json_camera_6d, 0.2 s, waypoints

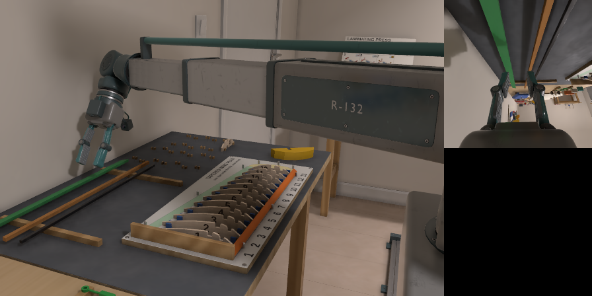R -297 25 1009, -22 94 -25, 93 13 -35, 34. Camera 397, 2 -96 -29
{"arm": {"position": [-0.297, 0.025, 1.009], "rotation": [0.299, 0.313, 0.901, 0.927, 0.127, -0.352], "gripper": 0.034}}

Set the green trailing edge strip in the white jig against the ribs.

{"arm": {"position": [-0.330, 0.048, 1.008], "rotation": [0.303, 0.315, 0.899, 0.925, 0.130, -0.358], "gripper": 0.034}}
